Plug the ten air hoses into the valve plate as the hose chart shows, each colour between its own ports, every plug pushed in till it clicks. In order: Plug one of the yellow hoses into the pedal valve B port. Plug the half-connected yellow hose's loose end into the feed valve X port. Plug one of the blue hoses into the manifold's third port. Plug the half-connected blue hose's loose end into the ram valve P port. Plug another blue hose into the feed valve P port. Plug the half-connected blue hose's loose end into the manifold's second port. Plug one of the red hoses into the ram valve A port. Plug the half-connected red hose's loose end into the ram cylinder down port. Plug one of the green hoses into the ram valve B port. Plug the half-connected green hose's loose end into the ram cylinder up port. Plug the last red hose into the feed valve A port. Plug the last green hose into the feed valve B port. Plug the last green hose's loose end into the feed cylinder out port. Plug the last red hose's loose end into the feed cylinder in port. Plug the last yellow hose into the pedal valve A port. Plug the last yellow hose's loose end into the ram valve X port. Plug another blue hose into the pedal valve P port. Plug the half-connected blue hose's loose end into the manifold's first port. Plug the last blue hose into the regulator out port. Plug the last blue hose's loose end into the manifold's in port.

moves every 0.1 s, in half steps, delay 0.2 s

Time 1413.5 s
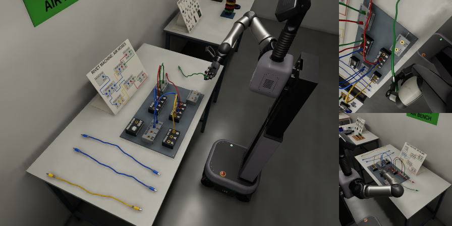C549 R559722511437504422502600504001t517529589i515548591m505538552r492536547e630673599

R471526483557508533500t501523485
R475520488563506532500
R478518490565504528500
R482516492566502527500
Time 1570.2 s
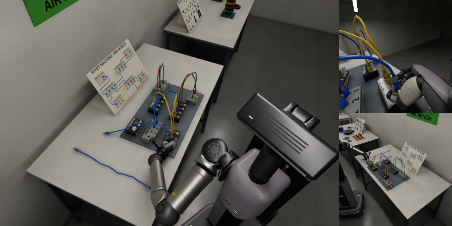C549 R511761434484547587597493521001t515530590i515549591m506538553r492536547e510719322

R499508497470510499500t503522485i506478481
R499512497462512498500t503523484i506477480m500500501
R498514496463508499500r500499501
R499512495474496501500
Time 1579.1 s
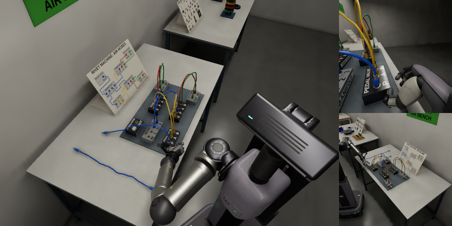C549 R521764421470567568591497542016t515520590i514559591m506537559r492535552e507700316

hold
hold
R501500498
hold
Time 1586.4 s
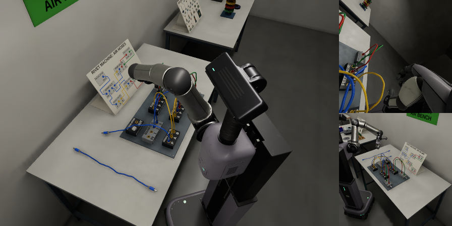C549 R500696462527596491583482553015t514520590i514559591m506536562r492534555e514628399

R433476489450448515500e493502508
R434474487453446514500e496500511
R435472485454444515500e497500512
R436470486456444516500e500498523
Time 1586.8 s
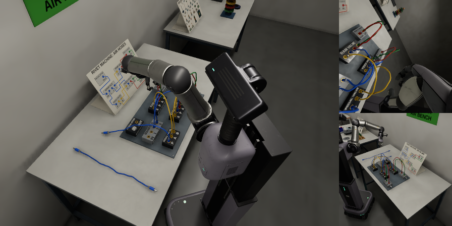C549 R488692460525592471564507577015t514520590i514559591m506536562r492534555e514628401

R438470487457442514500e496498523
R438468487460440514500e502496532
R439468485461438515500e499496530
R442468485463438516500e500498532
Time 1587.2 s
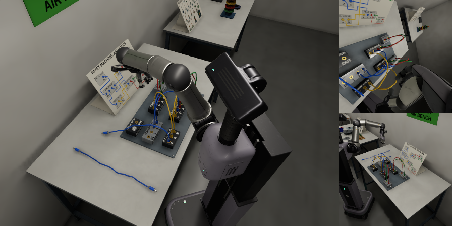C549 R479688458529586459538529588015t514520590i514559591m506536562r492534555e513627405

R444468486466436515500
R445468487468434516500e499500537
R447468488469432517500e496502535
R447468488469432517500
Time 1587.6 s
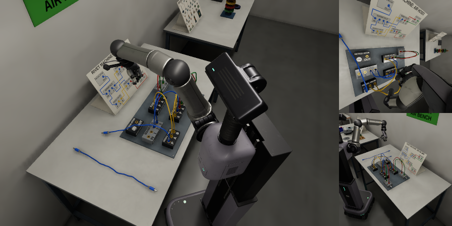C549 R470682455539580454502549587015t514520590i514559591m506536562r492534555e514627411

R450470487472432516500
R450472487474432517500
R452474491478430517500
R452476491479428520500
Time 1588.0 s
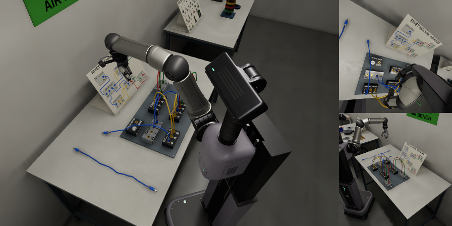C549 R461677454549577459465561571015t514520590i514559591m506536562r492534555e513628417

R452478491482428519500
R452480491482428519500
R454484492483428520500
R454488492485428521500
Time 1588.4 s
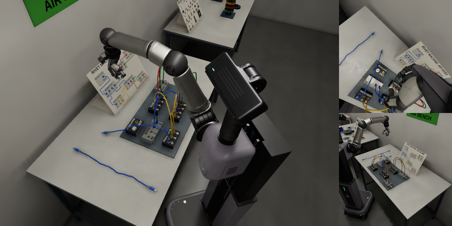C549 R452673453556579474431562538015t514520590i514559591m506536562r492534555e512630425

R456492493486426524500
R456496493487426522500
R456502493489426523500
R454508492490428524500
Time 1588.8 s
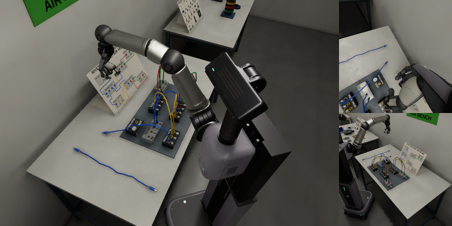C549 R444673452553584491415553500015t514520590i514559591m506536562r492534555e510633432

R454512492491428527500
R457518491493430528500
R458526492494430531500
R459534490494430531500
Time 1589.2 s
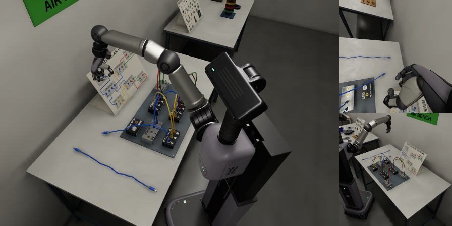C549 R436675452540591506416539462015t514520590i514559591m506536562r492534555e506638437

R459542490494432531500
R460550489495434532500
R460560489495436532500
R466566487498440531500
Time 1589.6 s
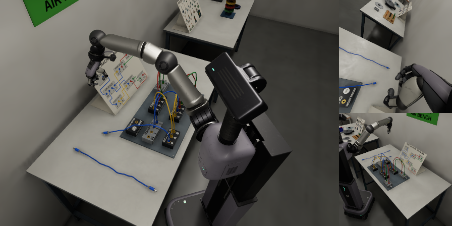C549 R429682451522597514430526434015t514520590i514559591m506536562r492534555e504642442

R477550491499458522500
R490526494499478513500
hold
hold
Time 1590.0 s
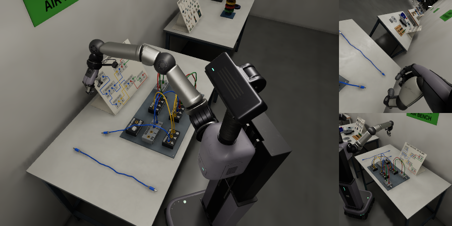C549 R423691450504599517447516416015t514520590i514559591m506536562r492534555e503646446

hold
hold
hold
R492532493498484511500
R484566491497466521500
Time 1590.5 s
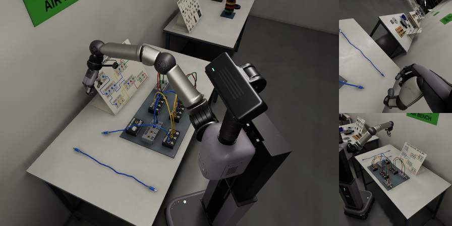C549 R423691450503599516448516416015t514520590i514559591m506536562r492534555e503646446

R481600489496454528500
R483614490496454530500
R487624490496460530500
R494632490496464530500
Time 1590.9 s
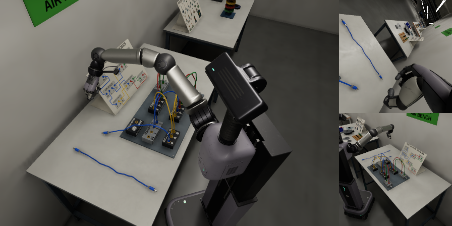C549 R420704449487598513465508407015t514520590i514559591m506536562r492534555e503652452

R500640496496470528500
R506646501497476526500
R511648509498482524500
R515646514499488522500
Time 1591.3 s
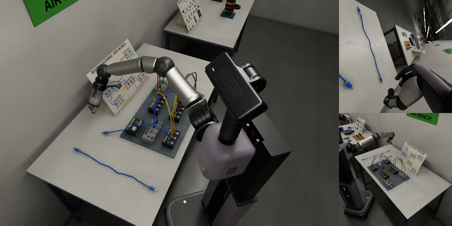C549 R418727448470595507483502402015t514520590i514559591m506536562r492534555e503663460

R518634517500492521500
R517618519502496517500
R514596515502500513500
R511576513
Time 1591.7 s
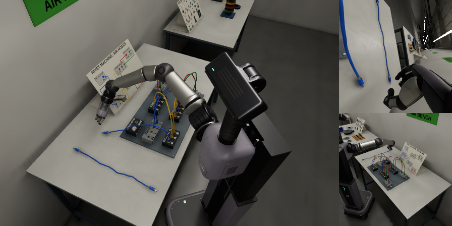C549 R420750450458591504488500401015t514520590i514559591m506536562r492534555e504676465

R508546507
hold
hold
hold
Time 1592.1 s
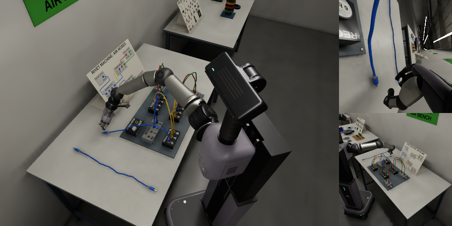C549 R421761452456589505488500401015t514520590i514559591m506536562r492534555e504681466

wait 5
R500518493500496500500
R499538490501492498500
R498554487501490498500
R496556486499490497500
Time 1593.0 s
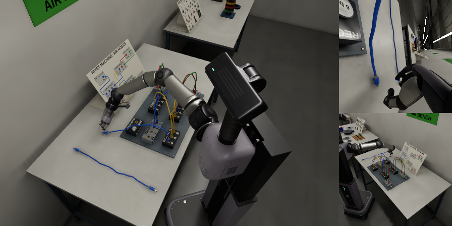C549 R421763451456590505490500401015t514520590i514559591m506536562r492534555e502683465

R499552490
R500544493501496498500
R502534497
R502526497
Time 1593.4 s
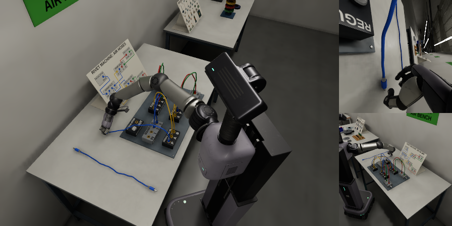C549 R421772450457590502494500400015t514520590i514559591m506536562r492534555e497688461

hold
R501506498
hold
hold
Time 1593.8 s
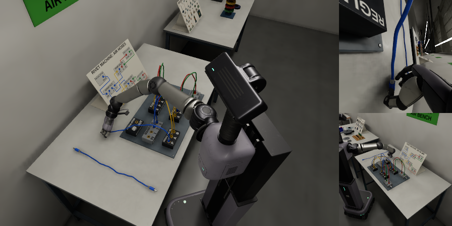C549 R421776450457590503494500400015t514520590i514559591m506536562r492534555e496690460

hold
R501500498t500505500i500495500
R501502498
Ri500495500
Ri500495500
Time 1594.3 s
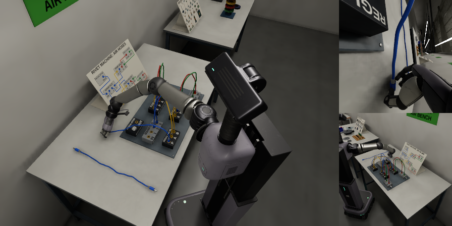C549 R420776450457590503494500400010t514523590i514555591m506536562r492534555e496691460

R500498500t500501500i500495500
Rt500502500i500495500
R501498498t500503500i500495500
Rt501500500i500499500
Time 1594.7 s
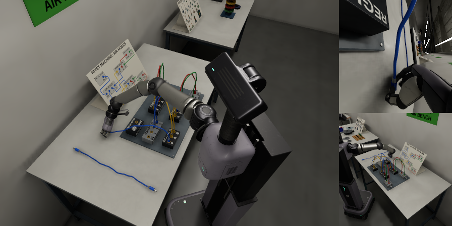C549 R420776450457590503494500400005t514525590i515550592m506536562r492534555e495691460

Rt501509495i502491494m500500499r500500499
Rt502519488i504482486m500500497r500500497
Rt504525482i506477480
Rt504525483m500500497r500500498
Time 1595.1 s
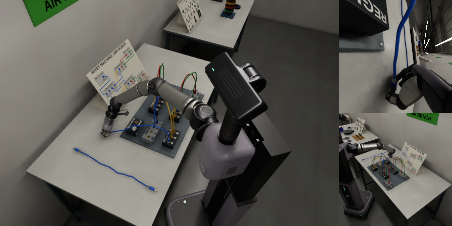C549 R420776450457590503494500400003t515527590i516549591m506536560r492534553e495691460

Rt504526482i506476479m500500497r500500498
R501498498i506475479r500500498
R501488498m500500497r500500498
R501470498
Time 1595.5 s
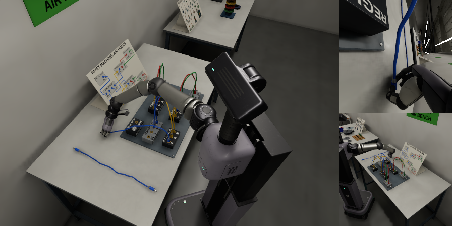C549 R420776450457590503494500400002t515528590i515549592m506536557r492534551e495691460

R503444495503498499500i506475478m500500497r500500498
R510418487508496493500
R520408477516492484500
R532412468522488474500m500501499r500501499
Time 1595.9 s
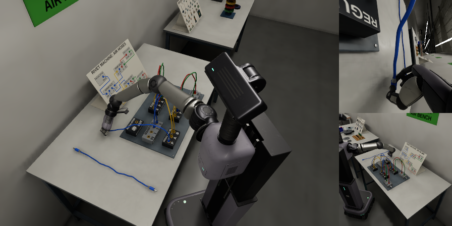C549 R421769449458591504495502400002t515528590i515549592m506536554r492534549e498686462

R543426462529482466500e487406462
R549438459532476461500
R555450458533472459500
R561458459531472458500r500501499
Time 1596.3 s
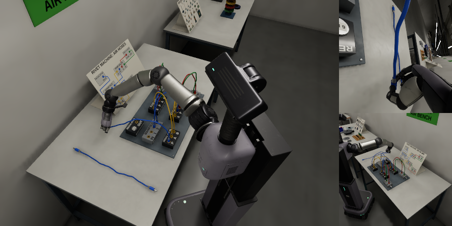C549 R428755443474595516508518402002t515528590i515549592m506537553r492535548e497671458

R564466461530470457500
R567472465528468456500
R570478467528468456500
R573486471526468455500
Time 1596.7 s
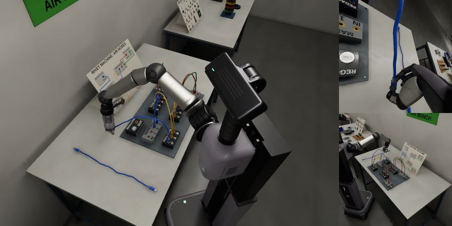C549 R438750438491596527528529408002t515528590i516549592m506537553r492536547e493661447

R574490476526468455500
R576494481527468453500
R574498488527468453500
R574500492526468455500
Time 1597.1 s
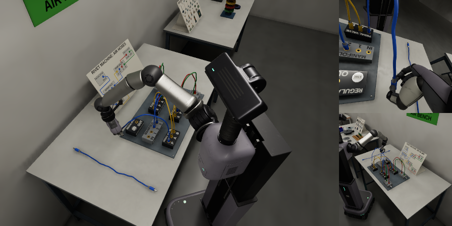C549 R450748435509590542552532421002t515528590i515549592m506537553r492536547e489657437

R575500498524468454500
R575500502524468454500
R575500507523466453500
R573500510523466453500
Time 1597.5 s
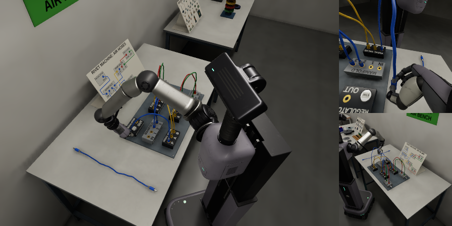C549 R463748435522579557573526437002t515528590i515549592m506537553r492536547e486658428

R573498514520466454500
R572500519519464455500
R570502522518464462500
R565510524514464471500
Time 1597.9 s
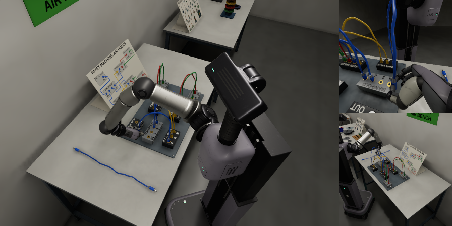C549 R475748437528564571589510455002t515528590i515549592m506537553r492536547e483660421

R555516521511468481500
R541526517506476490500
R526526511
hold
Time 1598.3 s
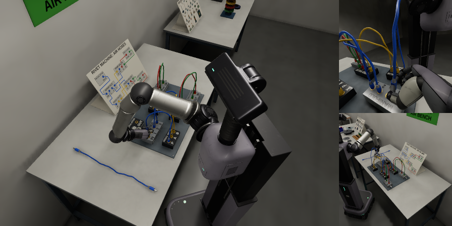C549 R484750441522555580596500474002t515528590i515549592m506537553r492536547e481662416

R506508501500498500500
hold
hold
hold
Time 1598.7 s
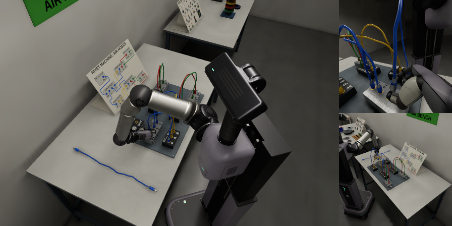C549 R485753442520555581597499476002t515528590i515549592m506537553r492536547e481664416

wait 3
R507506511489500503500
R511514525481500505500
R513524533474500506500
R511528532474500506500
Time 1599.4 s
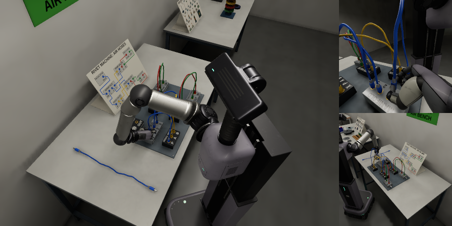C549 R486754444520559579597499476002t515528590i515549592m506537553r492536547e481663418

R509526521
R506520510
R502514501
R501512498
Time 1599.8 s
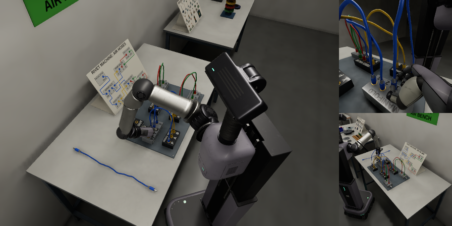C549 R487759448518568571597499476002t515528591i515549592m506537553r492536547e482663425

R503508499
R504506500
R501504498
hold
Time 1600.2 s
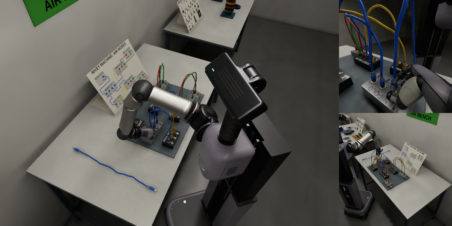C549 R487761448518568571597499476002t515528591i515549592m506537553r492536547e481665425

R499504497
R502504501
R502504501
hold
